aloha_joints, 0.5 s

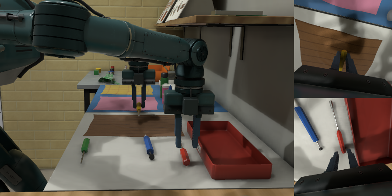R joints 90 39 -99 78 -88 81 -48, 547 -237 54, 0 0 -100, 100 -5 0, 28. L joints 88 37 -97 104 86 -83 -25, 445 134 56, 1 0 -100, 100 -3 1, 17. Torso joints 318. Base. Camera 413 -948 315, 5 98 -21, 100 -5 1
[1.539, 0.647, -1.689, 1.815, 1.501, -1.442, -0.430, 0.16, 1.569, 0.677, -1.736, 1.358, -1.533, 1.408, -0.842, 0.25, 0.318, 0.000, 0.000, 0.000]

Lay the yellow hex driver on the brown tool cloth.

[1.507, 0.646, -1.704, 1.810, 1.465, -1.416, -0.428, 0.07, 1.570, 0.677, -1.736, 1.358, -1.533, 1.409, -0.842, 0.25, 0.318, 0.000, 0.000, 0.000]
